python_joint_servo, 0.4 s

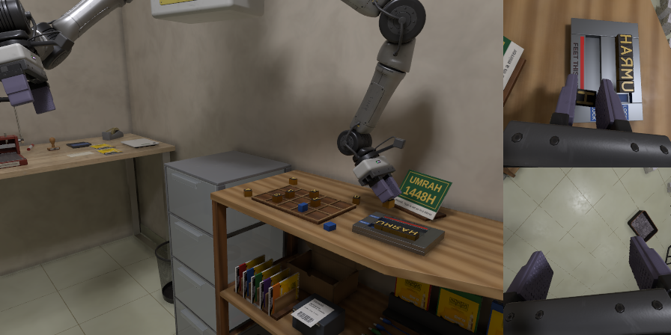R joints 46 21 -59 90 -120 82 -80, 517 -32 1203, 0 35 -94, 72 65 24, 94. L joints -33 58 -63 84 -33 -68 -5, -53 553 947, 25 67 -70, 94 -35 0, 25. Torso joints 716. Camera 889 738 1260, -81 -53 -26, -55 84 0
right.servo_j([0.795, 0.364, -1.028, 1.574, -2.089, 1.437, -1.389])
right.gripper.move(0.094)
left.servo_j([-0.575, 1.008, -1.097, 1.472, -0.584, -1.194, -0.087])
left.gripper.move(0.025)
torso.move(0.716)

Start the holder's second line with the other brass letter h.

left.servo_j([-0.514, 1.063, -1.038, 1.349, -0.447, -1.006, -0.080])
left.gripper.move(0.000)
